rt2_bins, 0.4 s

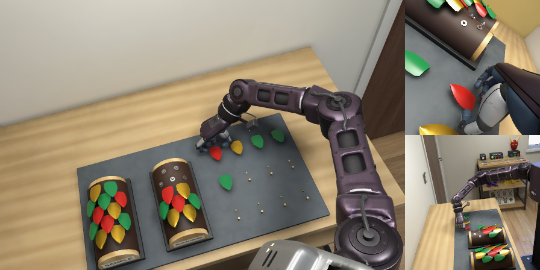R 529 -238 21, -13 9 -99, 43 90 3, 26, tips 13 13 90, 13 66 92, 5 36 62, -9 33 56, -18 33 50. Base. Camera 70 112 961, 46 -32 -83, -66 -75 -8

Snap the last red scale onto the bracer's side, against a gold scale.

0 128 127 123 128 128 128 173 128 128 128 128 128 128 128 128 128 128 128 128 128 128 128 128 128 128
